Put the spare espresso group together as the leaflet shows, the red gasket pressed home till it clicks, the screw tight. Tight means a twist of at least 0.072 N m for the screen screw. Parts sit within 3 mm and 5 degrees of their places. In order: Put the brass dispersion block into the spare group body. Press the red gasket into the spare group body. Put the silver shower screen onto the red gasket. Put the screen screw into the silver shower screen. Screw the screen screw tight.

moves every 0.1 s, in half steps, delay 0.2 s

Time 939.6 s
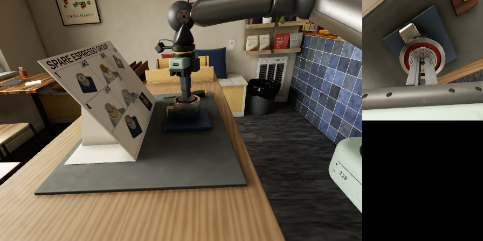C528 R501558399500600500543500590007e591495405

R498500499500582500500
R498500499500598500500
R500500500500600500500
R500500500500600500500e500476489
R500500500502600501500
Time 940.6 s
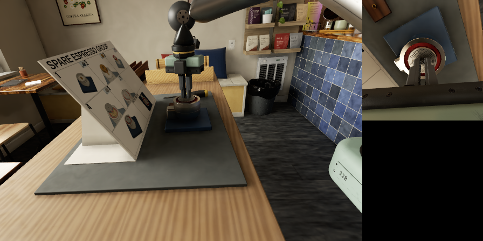C528 R501558398500600500578500437007e589480398

R500500500500600500500
R500500500500600500500
R500500500500600500500
R500500500500602500500
R500500500500602500500
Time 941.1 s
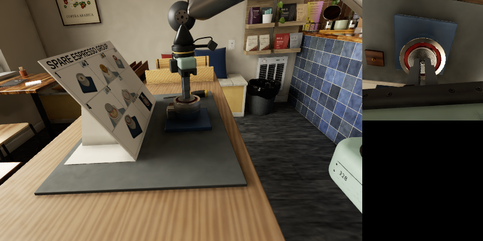C528 R501558399500600500492500400007e587471392

R500500500500600500500
R500500500500598500500
R500500500500600500500
R500500500500600500500
R500500500500600500500
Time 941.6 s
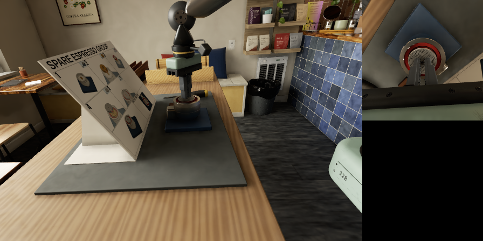C528 R501558399500600500418500443007e583463384

R500500500500600500500e489486483
R500500500500600500500
R500500500500600500500e498496495
R498500499500600500500e502504505
R498500499500600500500e501502503
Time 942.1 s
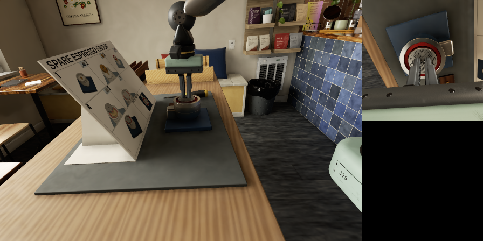C528 R501558399500600500407500536007e580459380

R498500499500600500500e502500501
R498500499500594500500
R498500499499558502500
hold
R498500499500502500500
